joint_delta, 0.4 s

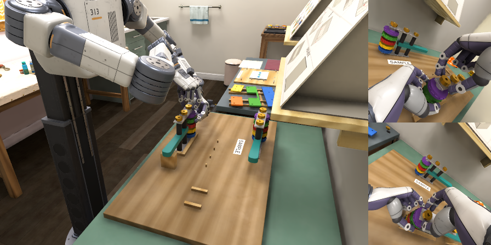R joints 69 -3 -98 110 35 -110 115, 370 118 160, -1 0 -100, 99 -11 0, 30, tips 15 24 125, 23 69 126, 6 69 125, -10 40 64, -22 40 57. L joints 3 60 -46 108 148 -23 -34, 374 123 102, -23 -91 -34, -97 24 0, 32, tips 16 -14 125, 15 -77 125, 6 -45 63, -10 -43 56, -22 -42 51. Torso joints 799. Base. Camera 687 -747 567, -32 83 -46, 93 36 -1

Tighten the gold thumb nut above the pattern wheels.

R535587482570473699268499t500500500i500500500m500501500r500500502l501500501 L498502503501502498499485t500485498i501515497m500500500r500500500l501500501 T499 B500500500
